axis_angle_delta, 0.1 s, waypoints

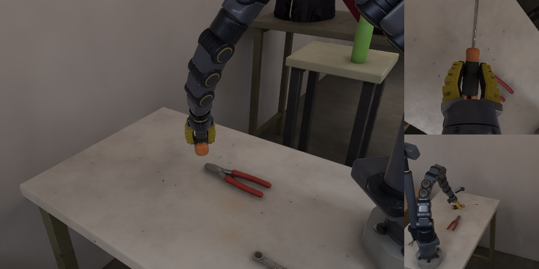R 329 343 94, 47 -7 -88, -12 -99 2, 27. Camera -398 450 526, 86 -13 -50, -16 -99 -1

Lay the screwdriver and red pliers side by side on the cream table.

position: -3.6 -0.8 0.2; rotation: 0.00 0.00 1.00 13.4; gripper: 0.5
